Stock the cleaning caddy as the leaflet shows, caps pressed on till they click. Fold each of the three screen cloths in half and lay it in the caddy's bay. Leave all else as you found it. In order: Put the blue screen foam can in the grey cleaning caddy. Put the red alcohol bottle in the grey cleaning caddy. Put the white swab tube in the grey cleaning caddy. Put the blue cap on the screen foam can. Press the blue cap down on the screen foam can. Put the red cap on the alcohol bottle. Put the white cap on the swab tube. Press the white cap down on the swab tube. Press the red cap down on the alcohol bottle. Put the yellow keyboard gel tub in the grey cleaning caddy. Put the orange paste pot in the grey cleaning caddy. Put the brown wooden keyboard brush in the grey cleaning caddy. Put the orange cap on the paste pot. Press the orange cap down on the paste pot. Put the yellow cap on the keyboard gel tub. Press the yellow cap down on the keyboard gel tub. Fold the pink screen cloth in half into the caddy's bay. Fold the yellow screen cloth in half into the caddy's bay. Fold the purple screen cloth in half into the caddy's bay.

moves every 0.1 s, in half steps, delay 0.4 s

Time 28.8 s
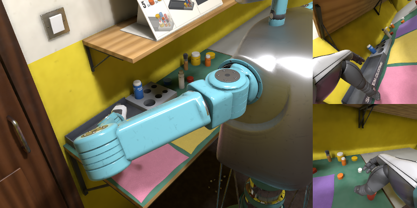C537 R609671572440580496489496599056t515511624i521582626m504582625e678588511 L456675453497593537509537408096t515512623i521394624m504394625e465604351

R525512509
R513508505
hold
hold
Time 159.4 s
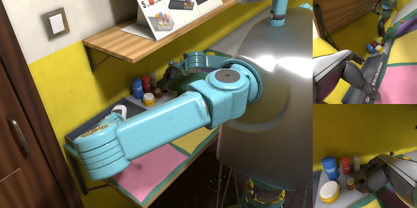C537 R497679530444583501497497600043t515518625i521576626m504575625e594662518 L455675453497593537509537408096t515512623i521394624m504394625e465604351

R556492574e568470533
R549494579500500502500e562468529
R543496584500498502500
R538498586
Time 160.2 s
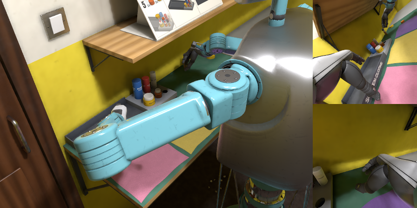C537 R521675558443582500496497600043t515518625i521576626m504575625e621653531 L455675453497593537509537408096t515512623i521394624m504394625e465604351

R529500583
R522504572
R512508557500500502500
R500518536
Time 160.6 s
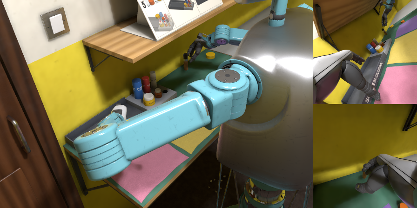C537 R529674577442582499495497600043t515518625i521576626m504575625e629645536 L455675453497593537509537408096t515512623i521394624m504394625e465604351

R488526519
R479530508
R474532503
R472534501
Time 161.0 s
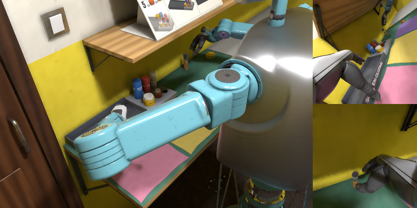C537 R533675592441581498494498600043t515518625i521576626m504575625e630641538 L455675453497593537509537408096t515512623i521394624m504394625e465604351

R474534501
R476530501
R480526500
R486518500
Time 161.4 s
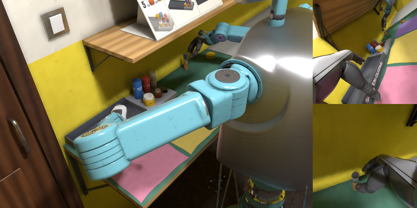C537 R530681595441581498494498600043t515518625i521576626m504575625e625644537 L455675453497593537509537408096t515512623i521394624m504394625e465604351

R492512499
hold
hold
hold
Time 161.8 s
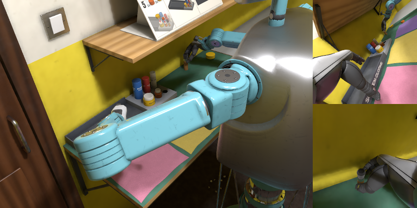C537 R525687595441581498494498600043t515518625i521576626m504575625e619648536 L455675453497593537509537408096t515512623i521394624m504394625e465604351

hold
R500500502
Rt500504500i500496500m500498500
R500500502t500506500i500494500m500495500
Rt500506500i500494500
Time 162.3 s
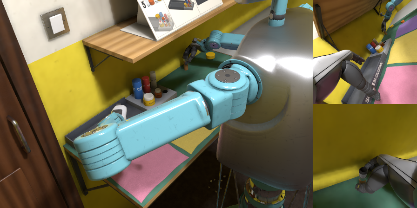C537 R524688595441581499494497600043t515518625i521576626m504575625e618648536 L455675453497593537509537408096t515512623i521394624m504394625e465604351

Rt500505500i500494500m500495500
Rt500505500i500494500m500495500
Rt500505500i500494500m500495500
Rt500505500i500494500m500495500
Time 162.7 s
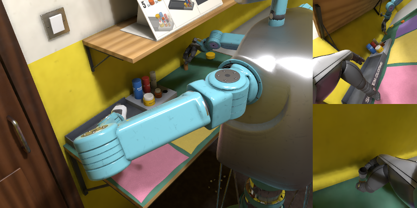C537 R524689595441581499494498600035t515522625i521572626m504572625e618648536 L455675453497593537509537408096t515512623i521394624m504394625e465604351

Rt500505500i500494500m500495500
Rt500505500i500494500m500495500
Rt500500499i500499499m500495500
Rm500498500
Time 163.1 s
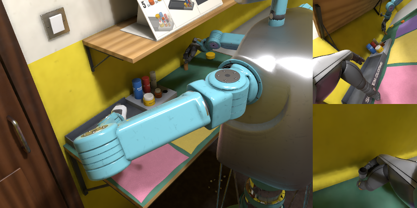C537 R524688595441581499494497600023t515527625i521565626m504566625e618648536 L455675453497593537509537408096t515512623i521394624m504394625e465604351

Rt500507498i500494498m500500499
Rt501513497i500491498m500499499
hold
Rt501511498i499492498
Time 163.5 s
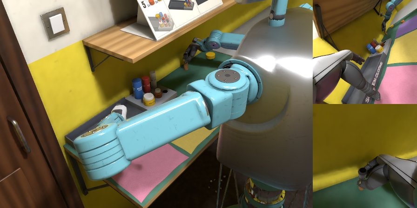C537 R524688595441581499494497600019t515528625i521562626m504561626e618648536 L455675453497593537509537408096t515512623i521394624m504394625e465604351

hold
Rm500497499
Ri499491497
Rt501511497
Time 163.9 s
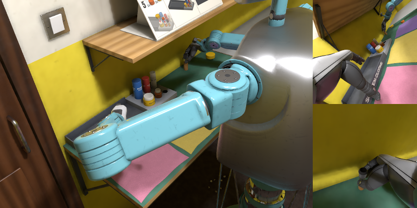C537 R524688595441581499494497600017t515530624i522561626m504562625e618648536 L455675453497593537509537408096t515512623i521394624m504394625e465604351

hold
R500496500t501512497
R500492498
R500482496i500491497
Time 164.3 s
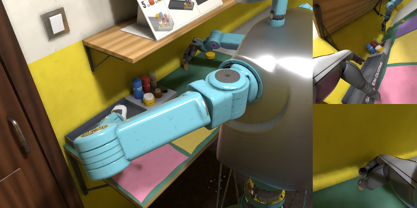C537 R524688595441581499494497600017t515530625i521561626m504562625e618648536 L455675453497593537509537408096t515512623i521394624m504394625e465604351

R499472492
R496466482t502513497i499490497e509488509
R491468469
R483474454500498498500t502513496
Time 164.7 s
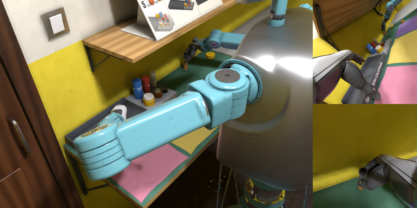C537 R524687595441581499494497600017t515530625i521561626m504562625e618648536 L455675453497593537509537408096t515512623i521394624m504394625e465604351

R477482436m500497499
R472490425t502514496
R469494419
R467496417500500498500
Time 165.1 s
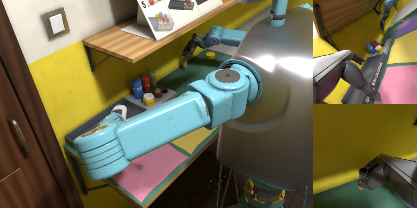C537 R522681590441581499494497600017t515530625i521561626m504562625e619646537 L455675453497593537509537408096t515512623i521394624m504394625e465604351

R467496415e472522481
R467496415e470520481
R467494417500500498500e466522480
R467496421e461522476
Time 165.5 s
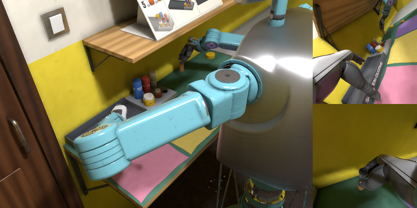C537 R516679575442581498494497600016t515530624i521561626m504562625e617650534 L455675453497593537509537408096t515512623i521394624m504394625e465604351

R466498425e459520474
R462500432e457518475
R461500438e455516475
R460502446e455512475
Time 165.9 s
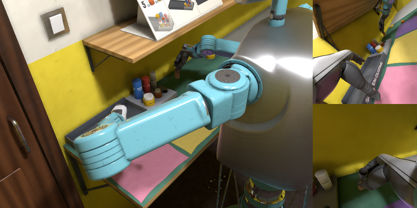C537 R509678557443582499494497600016t515530624i521561626m504562625e611655530 L456675453497593537509537408096t515512623i521394624m504394625e465604351

R463506454e459510476
R470508461e466508480
R477508470
R482506482
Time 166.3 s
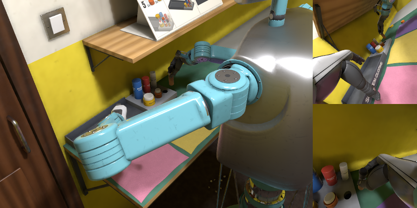C537 R501678543443582499494497600016t515530624i521561626m504562625e602659524 L455675453497593537509537408096t515512623i521394624m504394625e465604351

R489504491
R496504496
R500502498
hold
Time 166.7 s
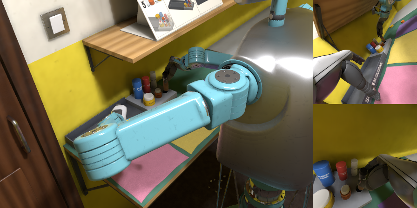C537 R495679536443582499494497600016t515530624i521561626m504562625e595661520 L455675453497593537509537408096t515512623i521394624m504394625e465604351

hold
hold
hold
R500502500
R500504502
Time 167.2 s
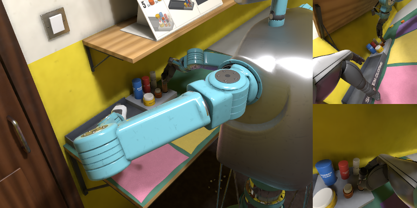C537 R494680535443582499494497600016t515530624i521561626m504562625e593661519 L455675453497593537509537408096t515512623i521394624m504394625e465604351

R500506502
R500508500
R500512500
R500514500
R500516500
R500516500
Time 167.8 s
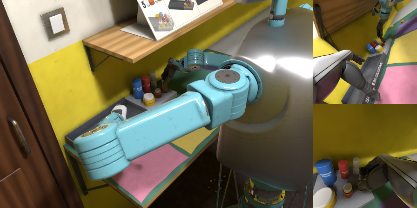C537 R494681535443582499494497600016t515530624i521561626m504562625e594661519 L455675453497593537509537408096t515512623i521394624m504394625e465604351

R500516500
R500514500
R500512500
R500510500
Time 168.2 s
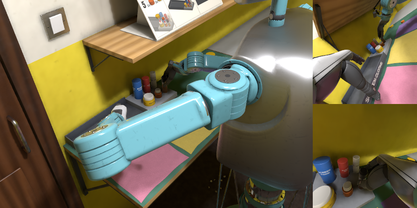C537 R494684535443582499494497600016t515530624i521561626m504562625e594662518 L455675453497593537509537408096t515512623i521394624m504394625e465604351

R500506500
R500504500
hold
hold
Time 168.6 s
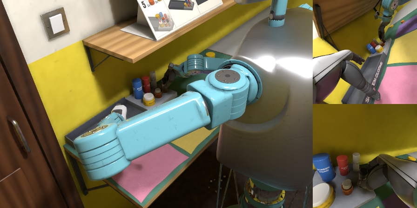C537 R494686535443582499494497600016t515530624i521561626m504562625e595663517 L455675453497593537509537408096t515512623i521394624m504394625e465604351

R500502500t501507498i500495498m500498499
R500500500t499500500i500499500m500500501
Rt500499500i500501500m500501500
Rt500499500i500502500m500502500
Rt500498500i500502500m500503500
Rt500497500i500503500m500503500
Rt500492500i500509500m500508500
Rt500492500i500511500m500510500
Ri500508499
hold
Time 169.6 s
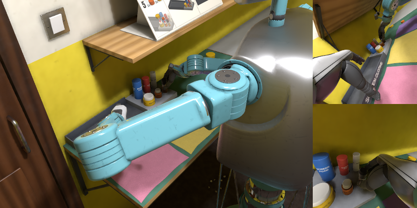C537 R494687535443582499494497600021t515528625i521564626m504564625e595663517 L455675453497593537509537408096t515512623i521394624m504394625e465604351

hold
R504494500
R508488499
R514480500
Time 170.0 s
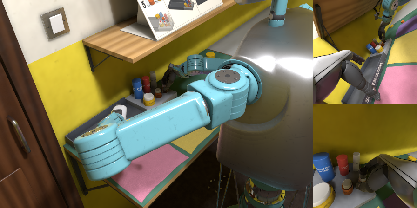C537 R494687535443582499494497600038t515520625i521574626m504573625e595663517 L455675453497593537509537408096t515512623i521394624m504394625e465604351

R520474502e514492515
R526466503
R530462503t500499500i500501500m501501500
R539466508
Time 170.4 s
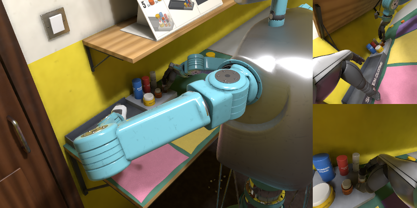C537 R495685535443582499494497600040t515519625i521574625m504575625e595663517 L455675453497593537509537408096t515512623i521394624m504394625e465604351

R548474515t500498500i500502500m500502500
R559486522t501497500i500503500m500502500
R568496529i500502500
R572502534t500496500i500504500m500504500e579482524
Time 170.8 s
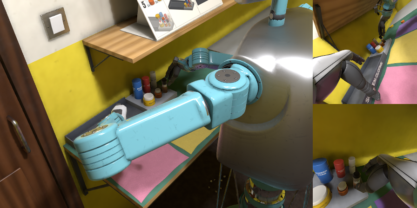C537 R500679535443582499494497600040t515519625i521574625m504575625e599662520 L455675453497593537509537408096t515512623i521394624m504394625e465604351

R575504538500500498500t500498500i500502500m500502500e585474527
R575506540501496494500t500495500i500505500m500505500
R571508543503494492500t500498500i500502500m500502500
R567510543506490485500t500494500i500505500m500505500
